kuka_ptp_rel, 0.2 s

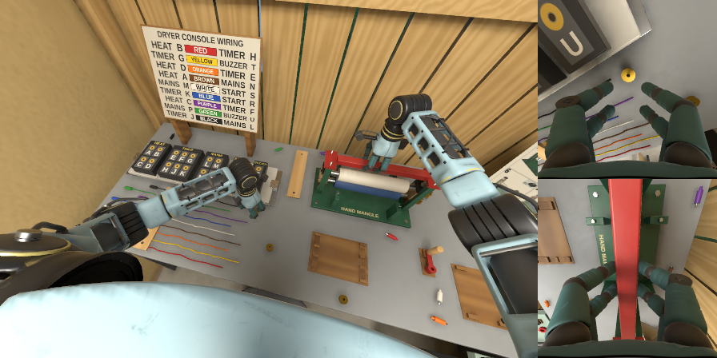R joints 61 20 -52 51 52 -92 22, 604 -216 1010, 0 -1 -100, 100 0 0, 21, tips 19 -19 130, 19 18 131, -19 19 130, -19 -19 130. L joints 24 32 -52 95 38 -86 105, 411 160 872, 0 0 -100, -50 -87 0, 35, tips 18 26 131, 19 -26 131, -19 -26 131, -19 26 131. Torso joints 860. Base. Camera 121 17 1549, 53 13 -84, 24 -97 0

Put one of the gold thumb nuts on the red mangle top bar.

R: GRIP(6.5)
L: PTP_REL {A1 -0.74, A2 -1.38, A3 -0.86, A4 -3.83, A5 -1.32, A6 3.19, A7 -0.98}
L: GRIP(35.2)
